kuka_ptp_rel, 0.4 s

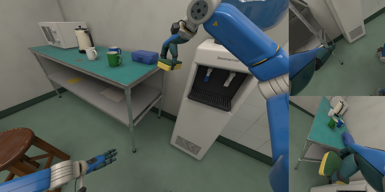R joints 84 65 -40 99 -98 93 -144, 584 -180 922, 0 0 -100, 97 26 0, 46, tips 16 14 125, 21 74 126, 4 77 126. L joints 24 75 -66 129 31 -32 47, 372 172 437, -10 -14 -98, -82 57 0, 28, tips 55 -104 75, 26 -141 101, 4 -153 102. Torso joints 275. Base. Head -8 36. Camera 140 -9 1081, 80 -11 -59, -14 -99 0

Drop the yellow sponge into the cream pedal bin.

R: PTP_REL {A1 0.21, A2 -0.35, A3 -0.23, A4 -0.23, A5 -0.18, A6 0.09, A7 0.05}
R: GRIP(31.2)
L: PTP_REL {A1 0.05, A2 0.05, A3 -0.12, A4 -0.25, A5 0.23, A6 0.37, A7 -0.16}
L: GRIP(27.8)
SET_base({forward -94.1, left -72.4, turn_left -11.13})
